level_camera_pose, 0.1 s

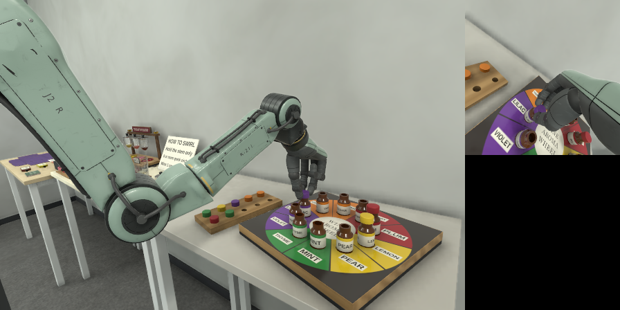R 172 280 657, 0 100 0, 70 0 71, 16, tips 20 36 149, 32 69 149, 9 73 150, -14 51 68. Base. Camera 384, -2 24 97, 100 8 0
R543570414500600500570500571016t500500500i500500500m500500500r500500500 B500500500

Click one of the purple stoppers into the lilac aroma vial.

R543568414500600500570500571001t503536486i496485494m498482492
